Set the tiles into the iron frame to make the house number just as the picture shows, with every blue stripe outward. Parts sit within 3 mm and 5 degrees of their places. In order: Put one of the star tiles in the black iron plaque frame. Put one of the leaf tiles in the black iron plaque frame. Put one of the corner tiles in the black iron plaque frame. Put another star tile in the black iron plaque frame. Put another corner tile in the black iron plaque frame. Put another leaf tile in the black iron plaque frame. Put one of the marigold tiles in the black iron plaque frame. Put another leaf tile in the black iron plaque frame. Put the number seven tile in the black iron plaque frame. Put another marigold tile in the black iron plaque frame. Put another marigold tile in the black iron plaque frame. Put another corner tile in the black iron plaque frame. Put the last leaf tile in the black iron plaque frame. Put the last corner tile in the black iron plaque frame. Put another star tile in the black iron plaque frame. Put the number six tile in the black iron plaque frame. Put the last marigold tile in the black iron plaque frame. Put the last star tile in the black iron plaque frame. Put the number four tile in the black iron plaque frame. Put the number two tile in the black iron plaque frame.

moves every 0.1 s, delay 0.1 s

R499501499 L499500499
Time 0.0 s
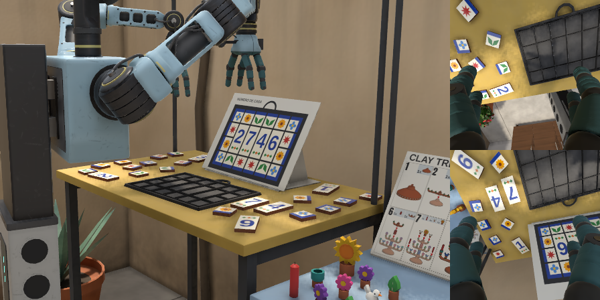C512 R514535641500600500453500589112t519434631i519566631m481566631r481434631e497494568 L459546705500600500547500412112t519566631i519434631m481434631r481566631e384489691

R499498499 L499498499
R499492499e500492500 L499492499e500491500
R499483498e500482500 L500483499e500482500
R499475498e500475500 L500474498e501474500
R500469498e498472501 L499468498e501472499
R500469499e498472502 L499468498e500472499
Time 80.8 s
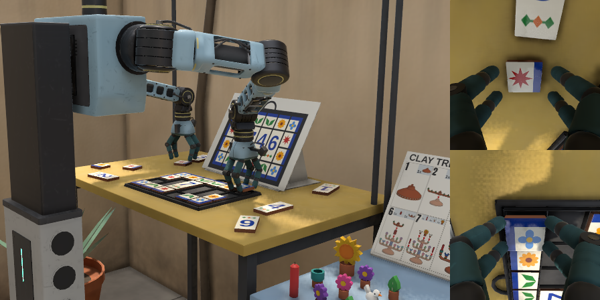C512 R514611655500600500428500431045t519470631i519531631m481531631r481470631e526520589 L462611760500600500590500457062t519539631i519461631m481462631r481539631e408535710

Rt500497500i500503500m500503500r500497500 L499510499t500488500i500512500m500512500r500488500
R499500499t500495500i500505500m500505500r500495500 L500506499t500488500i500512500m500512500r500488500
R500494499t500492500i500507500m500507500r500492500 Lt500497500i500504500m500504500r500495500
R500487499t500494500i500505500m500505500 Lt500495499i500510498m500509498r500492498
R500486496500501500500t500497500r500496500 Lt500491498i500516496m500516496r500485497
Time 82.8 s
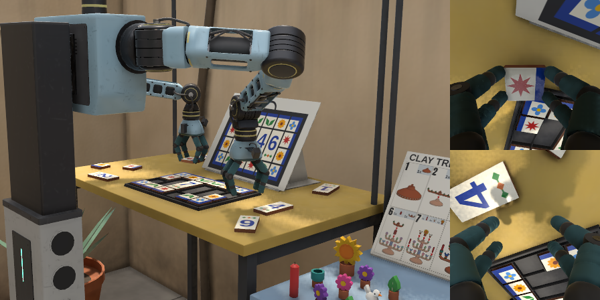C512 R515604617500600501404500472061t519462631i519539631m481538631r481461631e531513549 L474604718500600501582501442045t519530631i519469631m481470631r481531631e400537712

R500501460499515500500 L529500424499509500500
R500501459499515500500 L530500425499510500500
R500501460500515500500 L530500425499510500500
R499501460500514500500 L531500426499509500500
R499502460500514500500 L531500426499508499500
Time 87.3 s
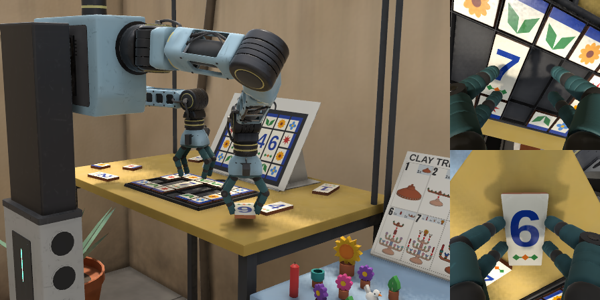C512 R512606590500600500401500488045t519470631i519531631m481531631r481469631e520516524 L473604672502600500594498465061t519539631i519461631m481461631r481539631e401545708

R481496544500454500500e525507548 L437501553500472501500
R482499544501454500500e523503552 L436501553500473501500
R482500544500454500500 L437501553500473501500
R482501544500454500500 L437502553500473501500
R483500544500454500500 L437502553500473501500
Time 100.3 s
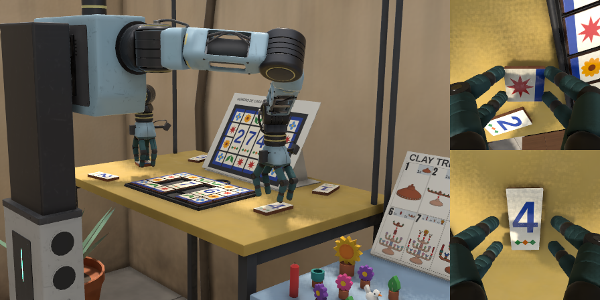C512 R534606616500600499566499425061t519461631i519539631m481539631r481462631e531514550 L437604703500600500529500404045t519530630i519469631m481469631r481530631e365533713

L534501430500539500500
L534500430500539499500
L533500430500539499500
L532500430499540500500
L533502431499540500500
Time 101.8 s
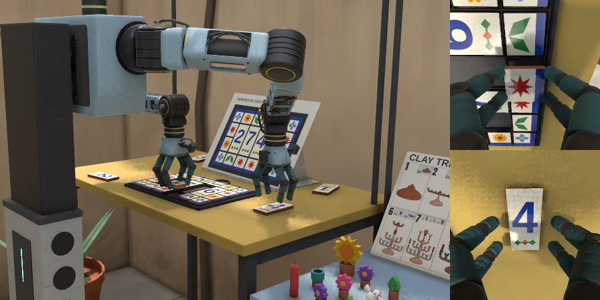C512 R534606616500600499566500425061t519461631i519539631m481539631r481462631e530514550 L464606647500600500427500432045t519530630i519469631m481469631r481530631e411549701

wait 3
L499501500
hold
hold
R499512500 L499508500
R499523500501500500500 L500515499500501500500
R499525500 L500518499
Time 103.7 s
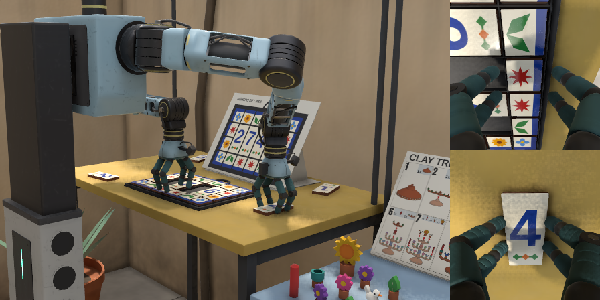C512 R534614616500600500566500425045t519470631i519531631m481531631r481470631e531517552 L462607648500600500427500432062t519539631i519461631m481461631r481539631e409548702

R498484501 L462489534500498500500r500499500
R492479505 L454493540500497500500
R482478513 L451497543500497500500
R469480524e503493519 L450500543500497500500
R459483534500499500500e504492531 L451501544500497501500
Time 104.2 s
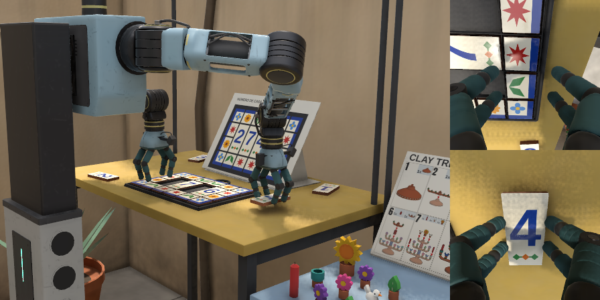C512 R529607620500600500566500425045t519470631i519531631m481531631r481470631e531515553 L445604665501600500429501430062t519539631i519461631m481461631r481539631e385540712

R451489540 L454501548500497501500
R447495543 L458501551500497501500
R445499544500499501500 L460501552
R444500544 L459501550501497501500
R444500544 L455501547501497501500
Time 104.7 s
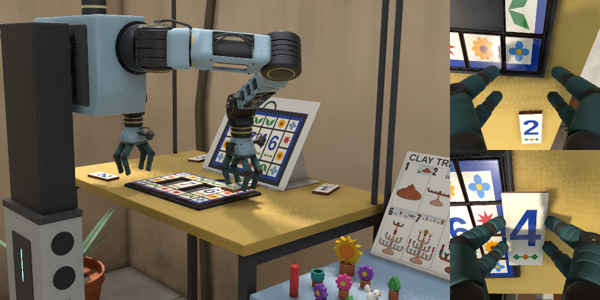C512 R507604638500600500567500426045t519470631i519531631m481531631r481470631e531516574 L426604686500600499432500427062t519539631i519461631m481461631r481539631e358526712

R444500544500499500500 L451501543501497500500
R445501545e479507557 L446502537500497500500
R446502543501499500500e475508554 L445503531500497500500
R454505536e475509545 L452506524
R465507527e479508533 L464507519501498501500
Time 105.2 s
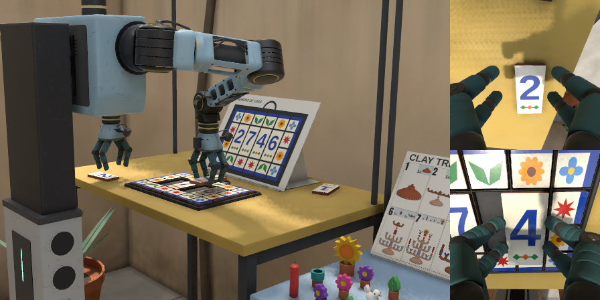C512 R485605657500600499568499426045t519470631i519531631m481531631r481470631e522520598 L405605702501600499435500424062t519539631i519461631m481461631r481539631e338512702

R480507516501499500500 L480506511
L491503505
hold
hold
hold
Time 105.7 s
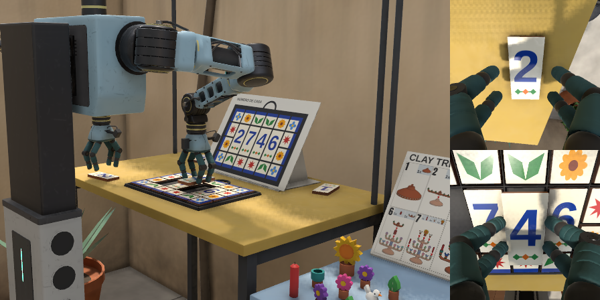C512 R479606661500600500568500427045t519470631i519531631m481531631r481470631e518521603 L400606705500600500436500423062t519539631i519461631m481461631r481539631e336510700

hold
hold
L501501498
R501500498
hold
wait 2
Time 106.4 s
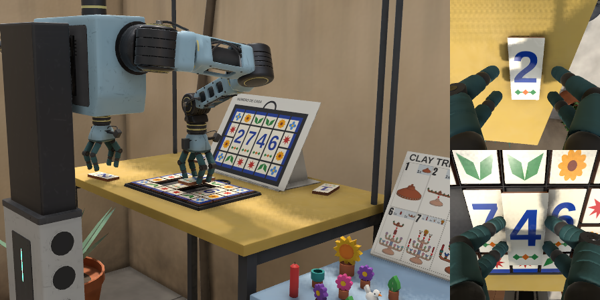C512 R480606661500600500568500427045t519470631i519531631m481531631r481470631e518521602 L400606705500600500436500423062t519539631i519461631m481461631r481539631e336510700

hold
R499506499 L500512498
R499510499 L500522497
R499513500 L501525497
R500513500t500507499i500488498m500488498r500511498 L500519499500500499500t500494500i500506500m500506500r500494500
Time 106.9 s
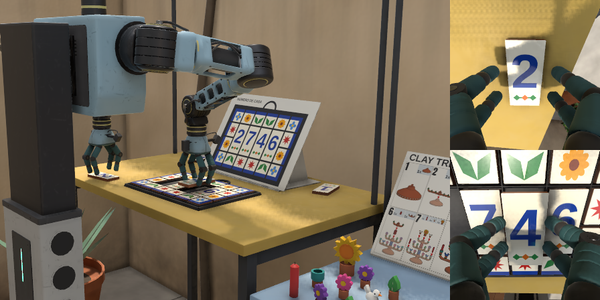C512 R480609661500600500568500427045t519470631i519531631m481531631r481470631e518523603 L400612704500600500436500423062t519539631i519461631m481461631r481539631e338512702

R500510499t500502499i500496499m500496499r500504499 L500511499t500488500i500512500m500512500r500488500
Rt500499500i500501500m500501500r500499500 L500506499t500488500i500512500m500512500r500488500
Rt500497500i500503500m500503500r500497500 Lt500497500i500504500m500504500r500495500
R500500499t500495500i500505500m500505500r500495500 Lt500496499i500509498m500509498r500492498
R500494499t500492500i500507500m500507500r500492500 Lt500492498i500516496m500516496r500485497
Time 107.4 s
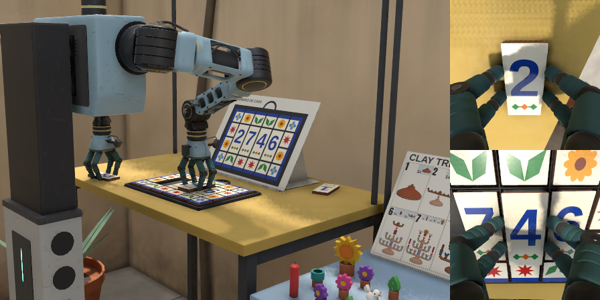C512 R480611661500600500568500427051t519467631i519534631m481534631r481467631e517524603 L400614704500600500436500423047t519531631i519468631m481468631r481531631e339513702

R501487498500501500500t500494500i500505500m500505500 Lt500491498i500517496m500517496r500484496
R505483493500505500500t500497500r500496500
R513483485500510500500 L499500499i500515497m500515497
R523484474500517500500 L499493499
R532483464500523500500 L501485498r500485497
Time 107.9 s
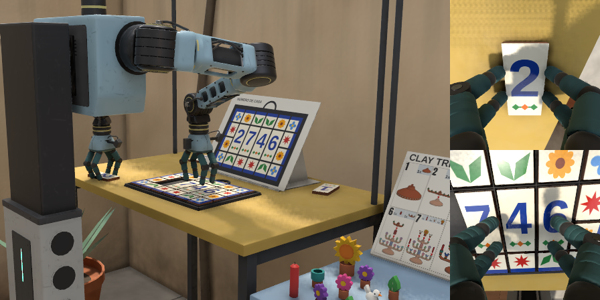C512 R484604657500600500561500420061t519461631i519538631m481538631r481461631e522520598 L400614705500600500436500423045t519530630i519469631m481469631r481530631e339513702

R536481458500528500500 L509478495500494500500
R538479455500529501500 L519477491500487500500
R539478455499530501500 L535480486500477500500
R539478456499530500500 L547484481500468500500
R539478456499530500500 L555490479500462500500
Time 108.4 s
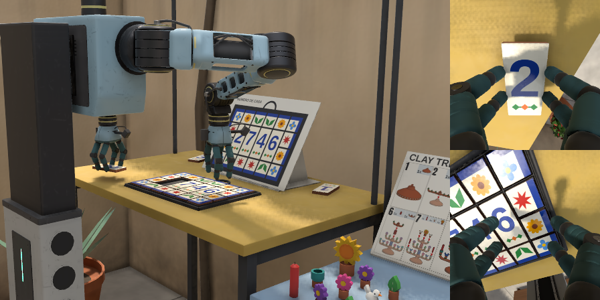C512 R500595639500600501523501403061t519461631i519538631m481538631r481461631e531514574 L410605701500600500455500411045t519530630i519469631m481469631r481530631e342515705

R539478456499529500500e503485441 L558495477500460500500
R539478455499529500500 L559499476500459500500
R538478455499529500500 L559500476500459500500e559531518
R538478456499530500500 L559500476501459499500
R539478456499530500500 L559500476501459499500
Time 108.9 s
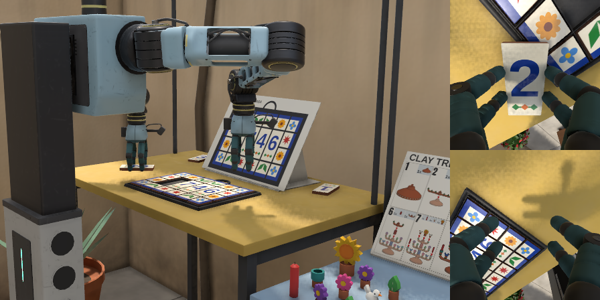C512 R516585621500600501480502402061t519461631i519538631m481538631r481461631e530509548 L435604691500600500514500401045t519530630i519469631m481469631r481530631e365530714

R539478456499530501500 L559500476501459499500
R537479456499529501500 L558501476500460499500
R532482462499525500500 L549504480500466499500
R525486471498519500500 L538508484500473499500
R515491482498512500500 L522507490500484499500
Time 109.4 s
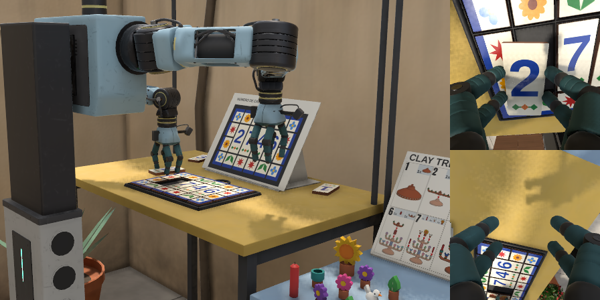C512 R531577604500600501444501417061t519461631i519538631m481538631r481461631e523509529 L458605682499600500563500422045t519530630i519469631m481469631r481530631e389540712

L509505495500492499500
hold
L499501500
hold
hold
hold
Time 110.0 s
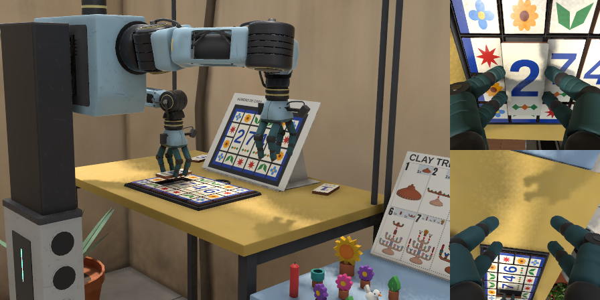C512 R533575602500600500440500420061t519461631i519538631m481538631r481461631e522509527 L461606681500600500568500427045t519530630i519469631m481469631r481530631e391542711

hold
R498501500 L498500501
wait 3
L499501500
hold
hold
L493495506
L486490514
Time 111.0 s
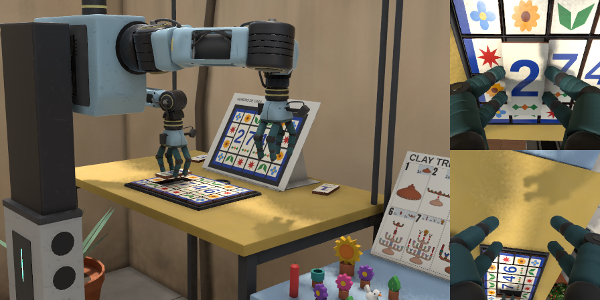C512 R533575602500600500440500420061t519461631i519538631m481538631r481461631e522509527 L460606682500600500568500427045t519530630i519469631m481469631r481530631e390541712

L477490526
L470495533
L465500538
L464502540
L463501541
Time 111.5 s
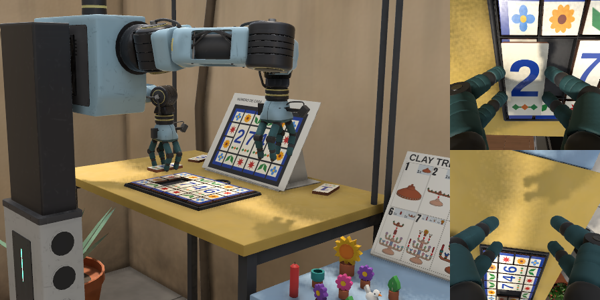C512 R533575602500600500440500420061t519461631i519538631m481538631r481461631e522509527 L450604694501600500568500427045t519530630i519469631m481469631r481530631e375535714

L464501541
L463501541
L464502539
L469501533
L476503526
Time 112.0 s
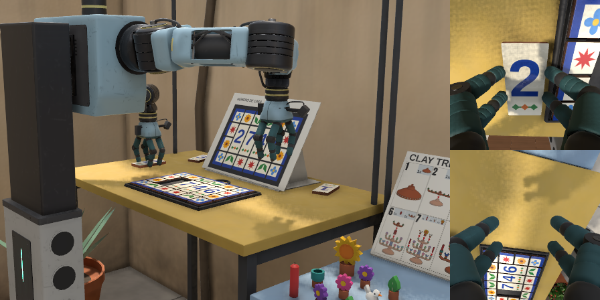C512 R533575602500600500440500420061t519461631i519538631m481538631r481461631e522509527 L435604711501600500568499427045t519530630i519469631m481469631r481530631e360527713

L486516516
L493529507
L497530502
L499522499t500493499i500511498m500511498r500489498
L499512499t500498500i500504500m500504500r500496500
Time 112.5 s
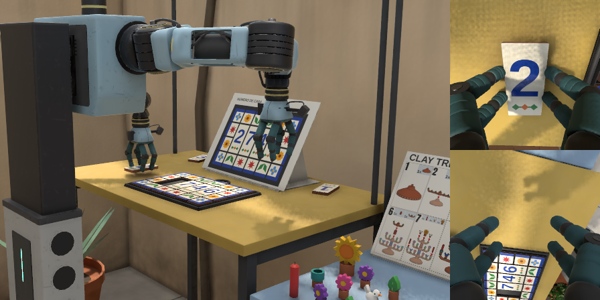C512 R533575602500600500440500420061t519461631i519538631m481538631r481461631e522509527 L430612717500600500568500427045t519530630i519469631m481469631r481530631e359529712

L500506499t500501500i500499500m500499500r500501500
Lt500503500i500497500m500497500r500503500
Lt500505500i500495500m500495500r500505500
Lt500507500i500493500m500493500r500507500
L499498499i500495500m500495500
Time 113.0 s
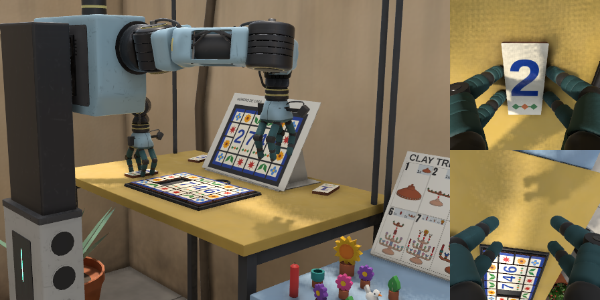C512 R533575602500600500440500420061t519461631i519538631m481538631r481461631e522509527 L430614717500600500568500427053t519534631i519465631m481466631r481534631e360529712

L499486499t500503500r500503500
L499473500
L499475500
hold
L500496499
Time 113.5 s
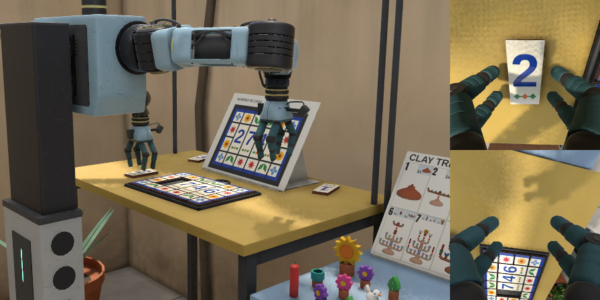C512 R533575602500600500440500420061t519461631i519538631m481538631r481461631e522509528 L430607717501600500568500427061t519538631i519462631m481462631r481538631e357526712

hold
hold
hold
L499512500
L499523500
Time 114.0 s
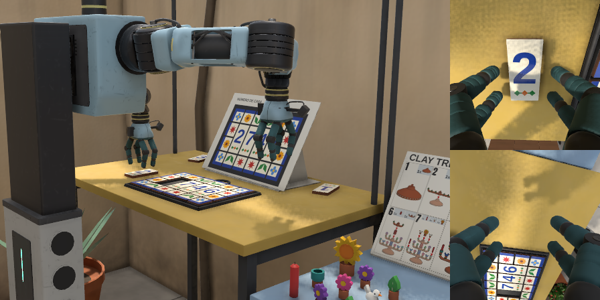C512 R533575602500600500440500420061t519461631i519538631m481538631r481461631e522509528 L430607717500600500568500427061t519538631i519462631m481462631r481538631e358527712

L499526500
L499520500t500494500i500506500m500506500r500494500
L499511499t500488500i500512500m500512500r500488500
L499506499t500491500i500508500m500508500r500492500
Lt500496500i500506499m500506499r500494499
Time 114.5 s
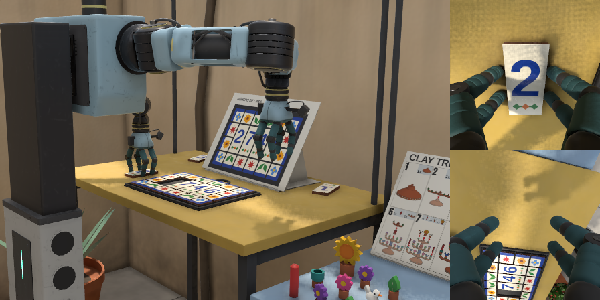C512 R533575602500600500440500420061t519461631i519538631m481538631r481461631e522509527 L430614717500600500568500427047t519531631i519468631m481468631r481532631e360530712

Lt500495499i500511498m500511498r500490498
Lt500491498i500517496m500517496r500484496
hold
Lm500515497
L500500499i500515497
L500493499
L500484498
L505477493
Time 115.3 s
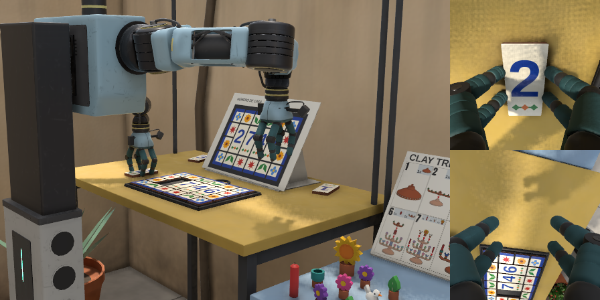C512 R533575602500600500440500420061t519461631i519538631m481538631r481461631e522509528 L430612717500600500568500427045t519530631i519469631m481469631r481531631e359529712

L512475485e505493504
L524479472
L534486459
L542493450
L546497446
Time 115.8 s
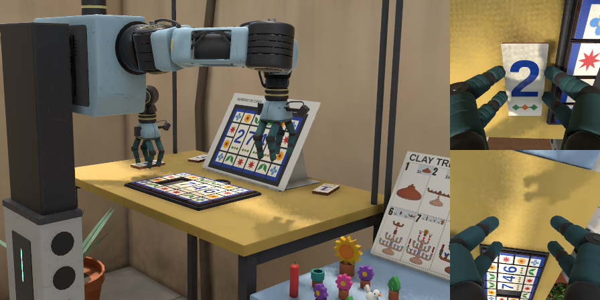C512 R533575602500600500440500420061t519461631i519538631m481538631r481461631e522510527 L441604705500600500568500427045t519530631i519469631m481469631r481531631e367531714

L547499444
L546500445
L538504454
L529508465
L516508479
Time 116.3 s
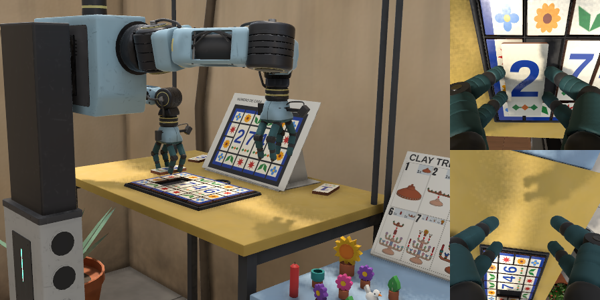C512 R533576602500600500440500420061t519461631i519538631m481538631r481461631e522510528 L459605684500600500568501427045t519530631i519469631m481469631r481531631e388540712

hold
hold
L500500499
hold
hold
L500505501500501500500
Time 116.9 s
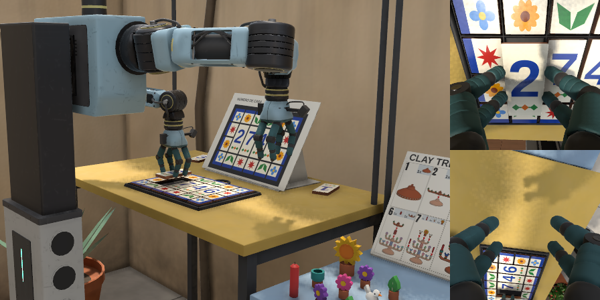C512 R533575602500600500440500420061t519461631i519538631m481538631r481461631e522510527 L461606681500600500568500427045t519530631i519469631m481469631r481531631e391542711

L500510501500502500500
L499513501
L499513500t500493499i500511498m500511498r500489498
L499510500t500498500i500504500m500504500r500496500
Lt500501500i500499500m500499500r500501500
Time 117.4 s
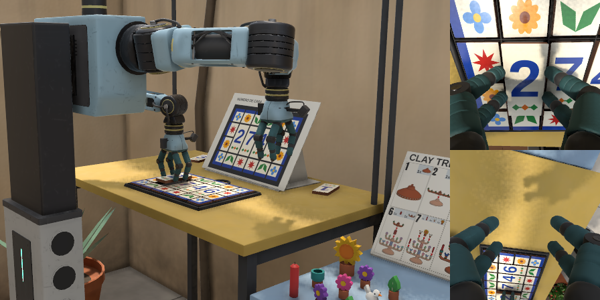C512 R533575602500600500440500420061t519461631i519538631m481538631r481461631e522510527 L461611682500600500567500426046t519530631i519469631m481469631r481531631e391543711

Lt500503500i500497500m500497500r500503500
Lt500505500i500495500m500495500r500505500
L499494500t500507500i500493500m500493500r500507500
L498487501i500492500m500493500
L494481505t500503500i500496500m500496500
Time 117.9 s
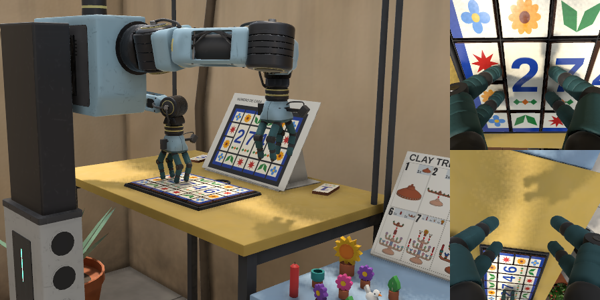C512 R533576602500600500440500420061t519461631i519538631m481538631r481461631e522510527 L461609682500600500567500426060t519538631i519462631m481463631r481537631e391542711

L489478510i500499500r500501500
L481470519
L474462526500499500500
L470457531
L468455532500499501500
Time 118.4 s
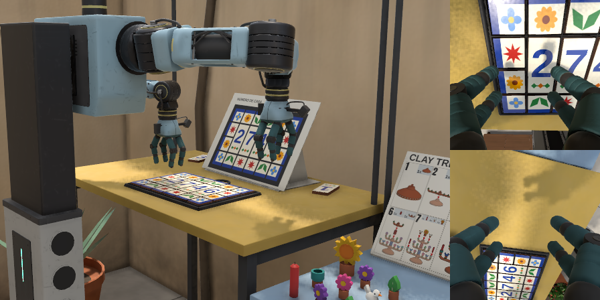C512 R533576602499600500440500420061t519461631i519538631m481538631r481461631e522510527 L453595690501600500567500426062t519538631i519461631m481461631r481539631e380534715

L468454533
L469455532
L473461527500499501500
L479470521
L487482513
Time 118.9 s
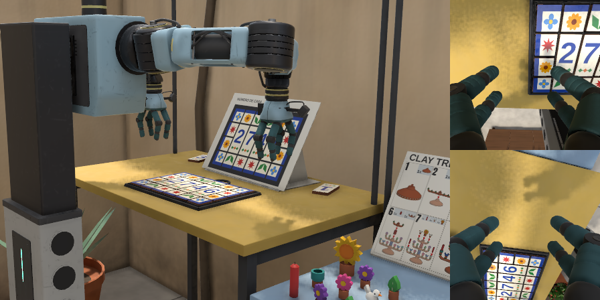C512 R533575602500600500440500420061t519461631i519538631m481538631r481461631e522510527 L441577703501600500568500427062t519538631i519461631m481461631r481539631e366523715

hold
hold
hold
hold
hold
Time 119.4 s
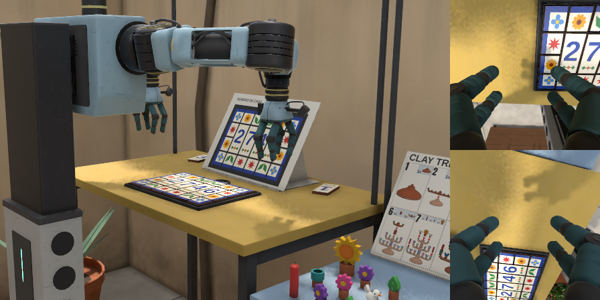C512 R533575602500600500440500420061t519461631i519538631m481538631r481461631e522510527 L440575704500600500568500427062t519538631i519461631m481461631r481539631e364522715

hold
hold
hold
hold
hold
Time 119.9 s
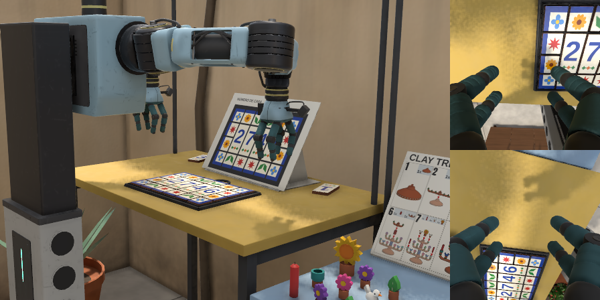C512 R533575602500600500440500420061t519461631i519538631m481538631r481461631e522510527 L440575704500600500568500427062t519538631i519461631m481461631r481539631e364522715

done
